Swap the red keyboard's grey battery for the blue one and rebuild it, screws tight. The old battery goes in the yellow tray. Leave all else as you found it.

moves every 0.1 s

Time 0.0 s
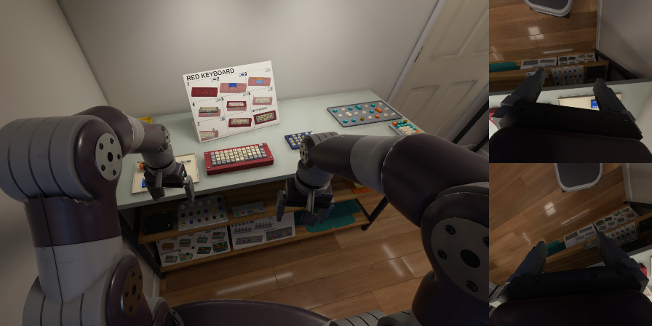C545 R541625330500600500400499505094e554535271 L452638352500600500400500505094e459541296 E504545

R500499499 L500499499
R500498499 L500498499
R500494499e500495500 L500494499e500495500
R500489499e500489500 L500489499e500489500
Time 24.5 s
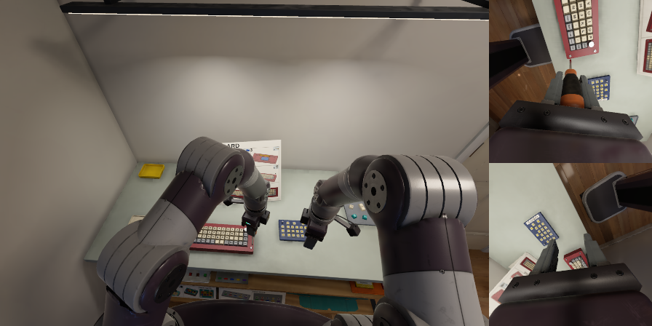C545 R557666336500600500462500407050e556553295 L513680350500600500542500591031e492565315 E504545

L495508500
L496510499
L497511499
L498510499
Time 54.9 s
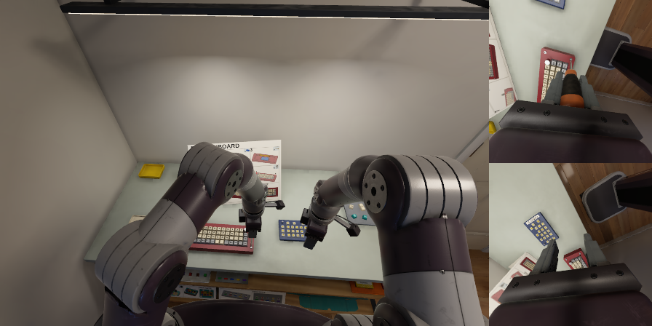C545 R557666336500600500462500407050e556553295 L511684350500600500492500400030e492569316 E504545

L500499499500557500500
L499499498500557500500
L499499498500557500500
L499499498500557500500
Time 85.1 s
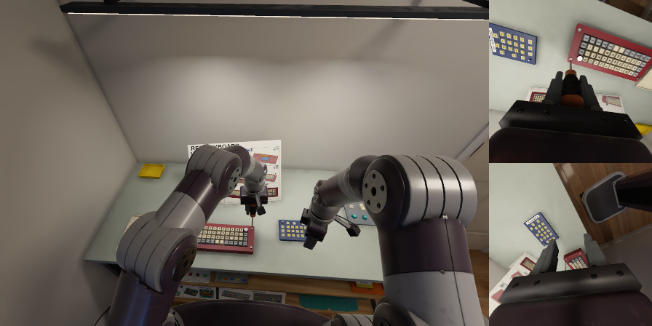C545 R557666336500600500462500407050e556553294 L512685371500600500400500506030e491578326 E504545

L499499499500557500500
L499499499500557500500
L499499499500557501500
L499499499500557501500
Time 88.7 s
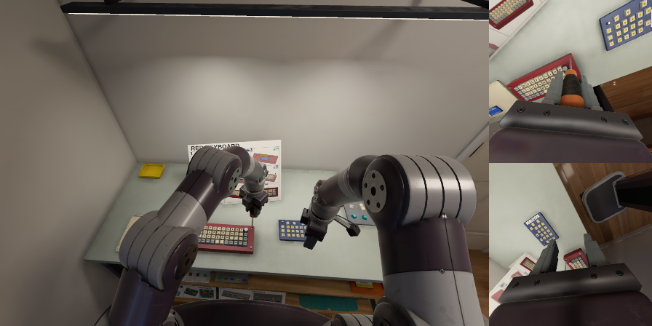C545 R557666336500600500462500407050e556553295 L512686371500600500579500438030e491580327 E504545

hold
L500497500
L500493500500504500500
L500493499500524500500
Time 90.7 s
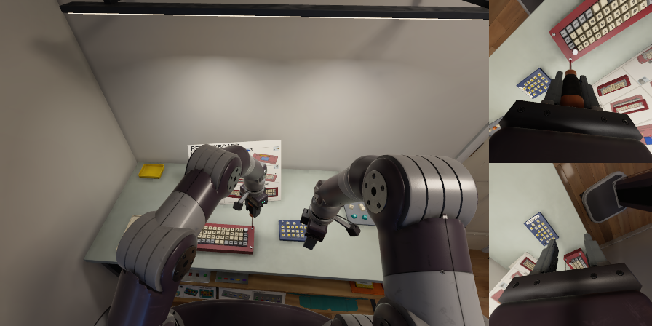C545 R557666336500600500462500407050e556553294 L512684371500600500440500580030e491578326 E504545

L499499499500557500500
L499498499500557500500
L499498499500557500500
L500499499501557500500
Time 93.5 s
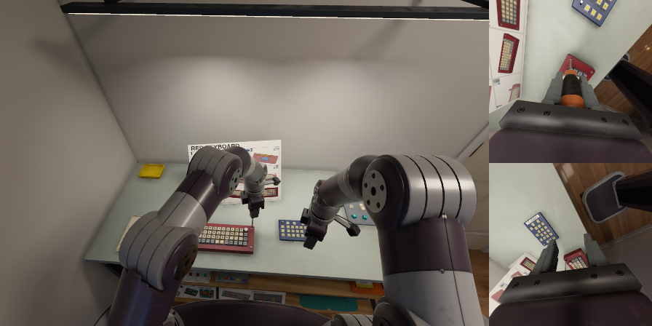C545 R557666336500600500462500407050e556553295 L512686371500600500538500407030e492580327 E504545

L499502499501446500500
L499502499500466500500
L499502500500487500500
L499502499
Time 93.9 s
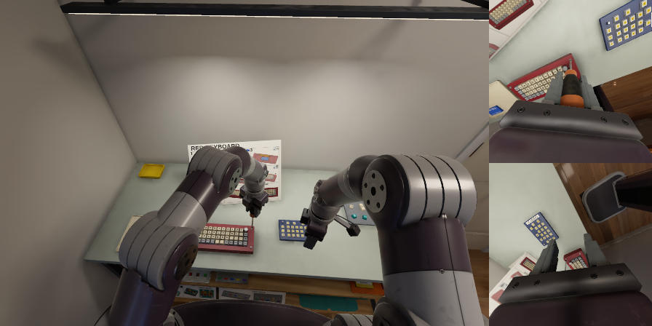C545 R557666336500600500462500407050e556553295 L512686371500600499579500438030e492580327 E504545

hold
L499501499
L499497499
L499493499501504500500
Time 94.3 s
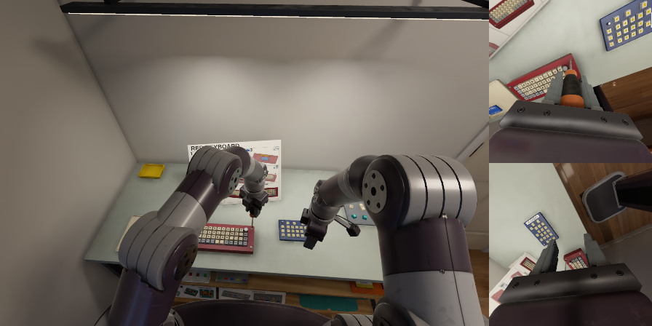C545 R557666336500600500462500407050e556553295 L512686371500600500579500439030e491579327 E504545

L499493499500524500500
L500497498500545500500
L500499498500555500500
L499499499500557500500
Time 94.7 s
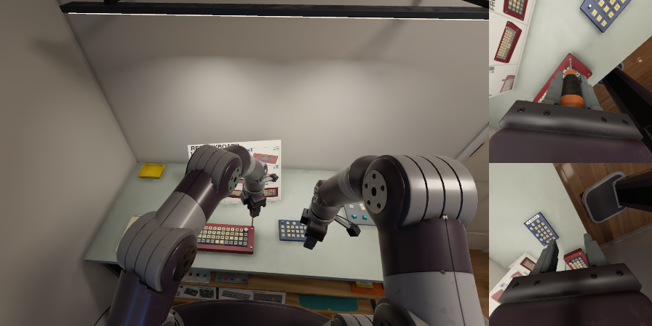C545 R557666336500600500462500407050e556553294 L512684371500600500532500405030e491578326 E504545

L499499499500557500500
L499499499500557500500
L500499499500556500500
L500499499500556500500
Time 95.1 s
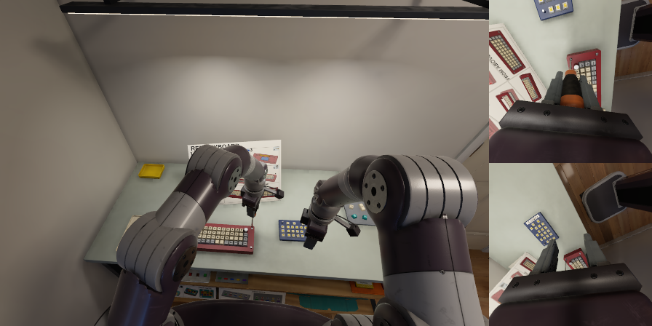C545 R557666336500600500462500407050e556553294 L512684371500600500449500414030e491578326 E504545

L499499499500557500500
L499499498500557500500
L499499498500557500500
L499498499500557500500
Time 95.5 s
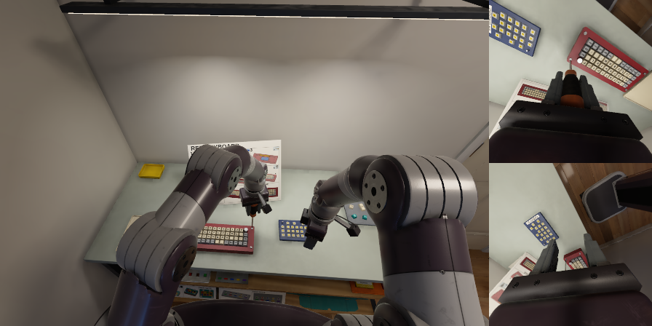C545 R557666336500600500462500407050e556553294 L512684371500600500401500484030e491578326 E504545

L499499499500557500500
L499499499500557500500
L499499499500557500500
L499499499500557500500
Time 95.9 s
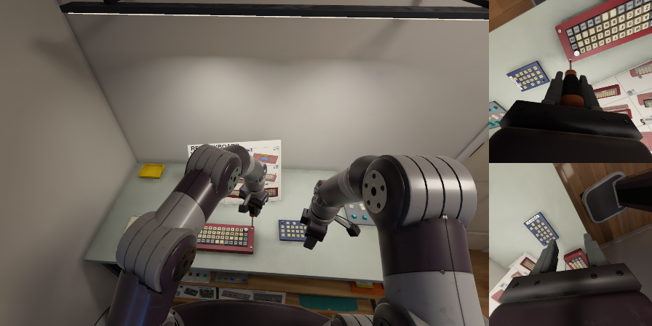C545 R557666336500600500462500407050e556553294 L512684371500600500424500566030e491578326 E504545

L499499499500557501500
L499499499500557500500
L499499499500557500500
L499499499500557500500
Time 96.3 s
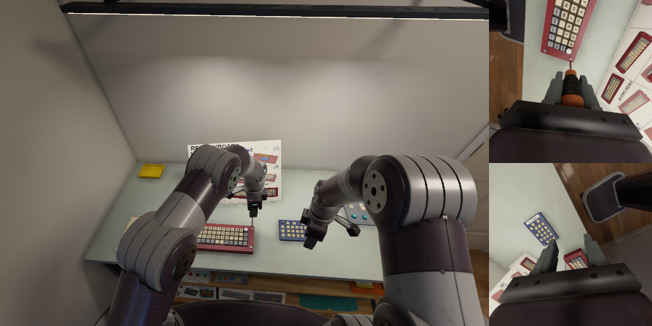C545 R557666336500600500462500407050e556553294 L512684371500600500502500600030e491578326 E504545

L500499499500557500500
L500499500500553500500
L499503499501533500500
L499507499501507500500
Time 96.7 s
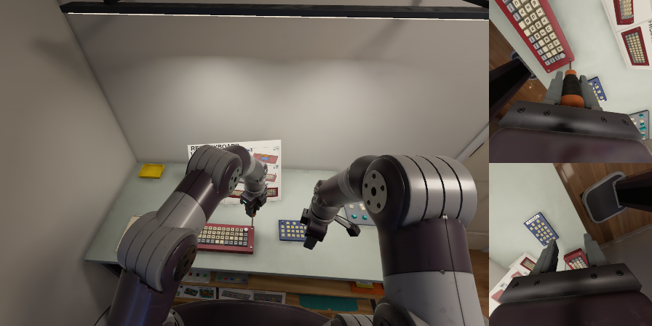C545 R557666336500600500462500407050e556553294 L512685371500600500567500574030e491579326 E504545

L499505499500478500500
L499502499500455500500
L499502499501445500500
L499502499500443500500
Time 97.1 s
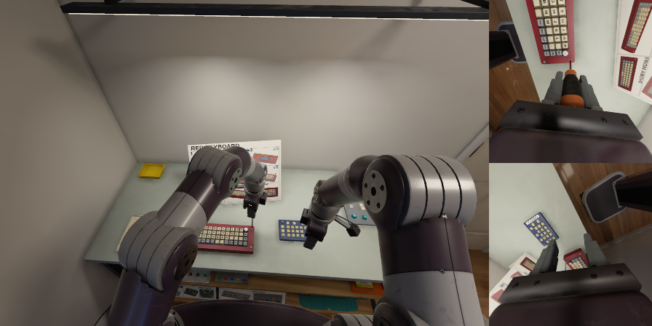C545 R557666336500600500462500407050e556553295 L512686371499600500519500598030e492580327 E504545

L499502499500443499500
L499502499501443500500
L500502499501443500500
L500502499501443500500
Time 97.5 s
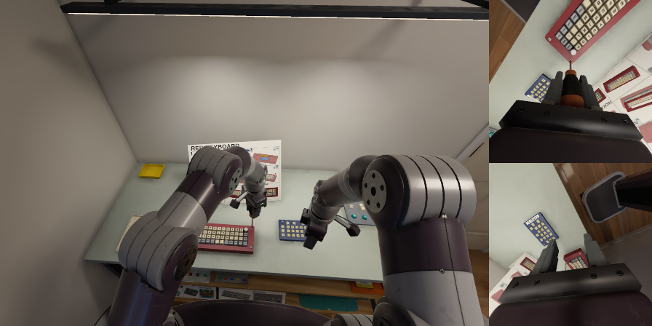C545 R557666336500600500462500407050e556553295 L512686371499600500438500578030e492580327 E504545

L499502500500442500500
L499502500501442499500
L499502499501443500500
L500502499501443500500
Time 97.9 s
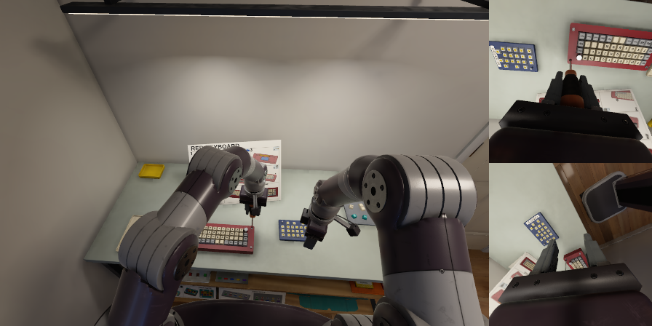C545 R557666336500600500462500407050e556553295 L512686371500600499400500504030e492580327 E504545

L499502500501443500500
L499502500501443500500
L499502500501443500500
L499502499501442500500
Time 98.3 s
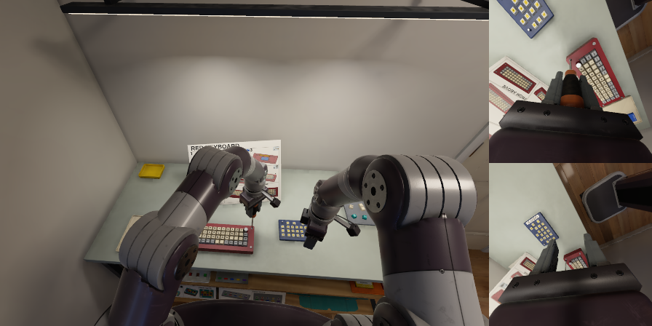C545 R557666336500600500462500407050e556553295 L512686371500600499432499427030e492580327 E504545

L499502499501442500500
L499502500501443500500
L499502500501443500500
L499502499501443500500
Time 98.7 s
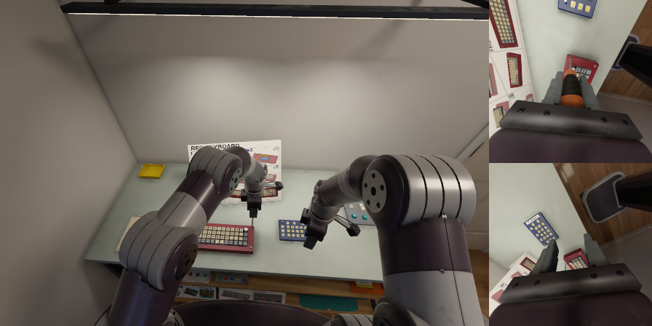C545 R557666336500600500462500407050e556553295 L512686371500600499511499401030e492580327 E504545

L499502499501443500500
L499502499501446500500
L499502499500466500500
L499502499500488500500
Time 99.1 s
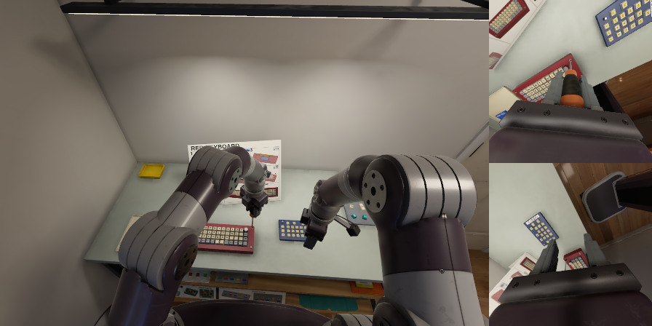C545 R557666336500600500462500407050e556553295 L512686371500600500573500432030e492580327 E504545

hold
hold
L499500499501498500500
L499499499
